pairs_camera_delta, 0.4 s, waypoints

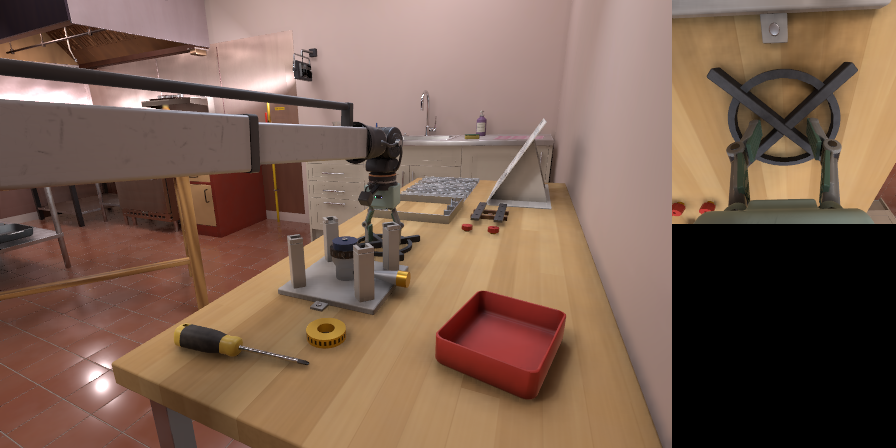R 113 37 886, 4 96 28, -89 -10 45, 58. Base. Camera 311, -4 -96 -28

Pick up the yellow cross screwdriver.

position x=-18 y=-98 z=-43 rotation rx=-1.4 ry=-2.5 rz=-3.9 | base forward=+0 left=+0 turn_left=+0.0
